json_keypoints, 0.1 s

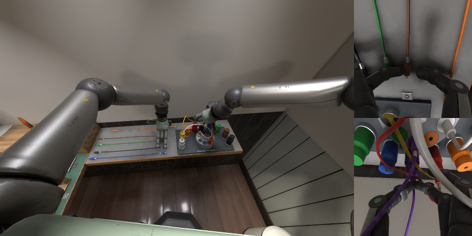R 643 -115 976, 50 17 -85, -35 94 -2, 0, tips 0 -8 142, 23 34 146, 0 9 145, -23 43 147. L 598 133 852, -10 0 -100, 99 3 -10, 19, tips 0 14 129, 23 -100 132, 0 -22 130, -23 -103 129. Base. Camera 134 7 1514, 69 6 -72, 8 -100 0
{"right": {"points": [583.5, -134.6, 1078.4, 646.8, -123.9, 976.4, 639.8, -105.2, 976.0], "thumb": [0.0, -8.0, 142.4], "index": [23.0, 33.9, 146.4], "middle": [0.0, 8.6, 144.6], "ring": [-23.0, 42.7, 146.7]}, "left": {"points": [610.0, 132.9, 971.3, 617.4, 133.7, 850.0, 578.9, 132.6, 853.8], "thumb": [0.0, 14.2, 129.1], "index": [23.0, -99.8, 131.7], "middle": [0.0, -22.3, 130.4], "ring": [-23.0, -102.6, 129.2]}, "base": [0.0, 0.0, 0.000]}

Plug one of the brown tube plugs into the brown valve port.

{"right": {"points": [583.9, -135.8, 1070.2, 646.0, -126.1, 967.5, 639.0, -107.4, 967.0], "thumb": [0.0, 6.7, 135.1], "index": [23.0, 34.0, 146.3], "middle": [0.0, -9.0, 136.7], "ring": [-23.0, 40.8, 146.7]}, "left": {"points": [610.6, 132.6, 969.7, 616.5, 133.5, 848.5, 580.6, 132.5, 852.2], "thumb": [0.0, 11.7, 129.1], "index": [23.0, -102.9, 128.7], "middle": [0.0, -21.3, 130.5], "ring": [-23.0, -102.7, 129.5]}, "base": [0.0, 0.1, 0.000]}
